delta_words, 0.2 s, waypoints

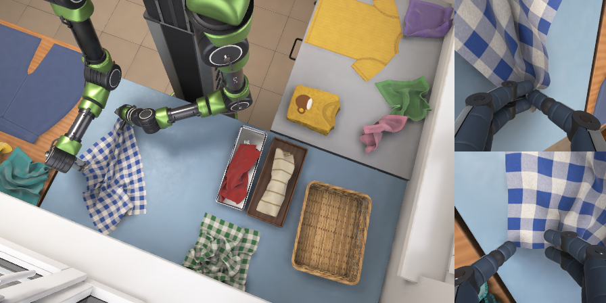R -622 1221 248, 1 100 0, 80 -1 -60, 34, tips 0 -26 146, 12 25 146, -12 25 147. L -437 1220 438, -44 88 17, -77 -46 44, 0, tips 0 6 142, 12 -5 144, -12 -5 144. Base. Camera 1268, 1 97 23, 100 -1 0

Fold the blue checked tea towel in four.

R down 6 tipaway 0 close 11t500504499i500497500m500497500 L right 1 tipright 1t500487493i500511494m500510495 B500500500
